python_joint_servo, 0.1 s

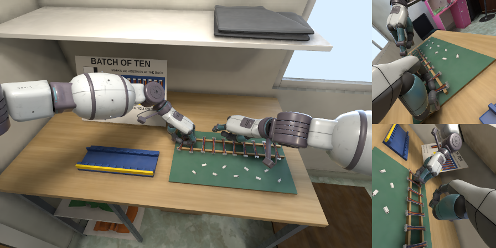R joints 97 66 -96 124 30 -35 25, 659 -189 95, 41 -9 -91, 55 81 17, 0, tips 44 96 117, 41 136 150, 7 49 80. L joints 105 33 -106 84 128 -50 -77, 688 9 16, -2 -8 -100, 29 95 -8, 0, tips 24 -45 133, 28 -67 135, 8 -54 88. Torso joints 469. Base. Head 0 46. Camera 203 0 631, 70 0 -72, 0 -100 0
right.servo_j([1.692, 1.144, -1.678, 2.165, 0.531, -0.618, 0.432])
right.gripper.move(0.000)
right.move_thumb(0.044, 0.096, 0.117)
right.move_index(0.041, 0.136, 0.150)
right.move_middle(0.007, 0.049, 0.080)
left.servo_j([1.829, 0.570, -1.850, 1.472, 2.233, -0.866, -1.342])
left.gripper.move(0.000)
left.move_thumb(0.024, -0.045, 0.133)
left.move_index(0.028, -0.067, 0.135)
left.move_middle(0.008, -0.054, 0.088)
torso.move(0.469)
base.move(0.000, 0.000, 0.000)
head.move(-0.001, 0.798)

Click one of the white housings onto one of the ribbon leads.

right.move_index(0.040, 0.135, 0.150)
left.move_thumb(0.024, -0.048, 0.132)
left.move_index(0.028, -0.064, 0.134)
left.move_middle(0.008, -0.054, 0.084)
